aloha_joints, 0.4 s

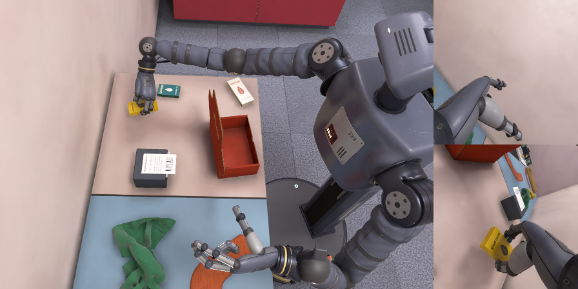R joints 48 38 -7 43 73 -89 -120, 625 -450 76, 41 0 -91, -1 100 0, 47, tips 15 14 124, 24 76 126, 7 76 125, -10 43 56, -22 42 51. L joints 18 16 8 135 43 -55 80, 526 173 433, 47 -88 9, -87 -48 -13, 96, tips 15 12 123, 24 -105 124, 6 -106 125, -10 -40 66, -21 -39 60. Torso joints 718. Base. Camera 623 357 1134, -18 -47 -86, -96 27 6
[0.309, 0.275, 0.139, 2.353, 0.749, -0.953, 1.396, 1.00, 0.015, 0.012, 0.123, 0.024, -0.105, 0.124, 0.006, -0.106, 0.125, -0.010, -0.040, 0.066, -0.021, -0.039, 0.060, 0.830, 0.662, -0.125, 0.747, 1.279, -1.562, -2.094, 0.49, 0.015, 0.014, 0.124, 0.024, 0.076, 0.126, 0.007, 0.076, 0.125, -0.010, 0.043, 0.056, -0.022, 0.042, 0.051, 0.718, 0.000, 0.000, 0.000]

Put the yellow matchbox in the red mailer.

[0.309, 0.276, 0.141, 2.353, 0.751, -0.953, 1.396, 1.00, 0.015, 0.012, 0.123, 0.023, -0.106, 0.124, 0.006, -0.106, 0.125, -0.010, -0.040, 0.066, -0.021, -0.039, 0.060, 0.828, 0.664, -0.124, 0.752, 1.279, -1.563, -2.092, 0.34, 0.016, 0.031, 0.122, 0.023, 0.067, 0.124, 0.006, 0.067, 0.123, -0.011, 0.043, 0.055, -0.021, 0.041, 0.051, 0.718, -0.070, 0.003, -0.088]
